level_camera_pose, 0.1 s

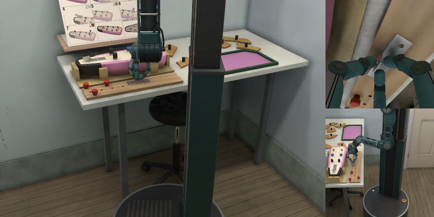R -108 707 1545, -13 99 -5, 29 -1 -96, 15, tips 0 -15 153, 14 8 153, -14 8 152. Base. Camera 1549, 0 49 87, 100 -1 0
R473677636487599495529499404015t500500500i500500500m500500500 B500500500

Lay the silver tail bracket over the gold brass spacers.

R473677636487599496529500404006t500505500i495497500m504497500
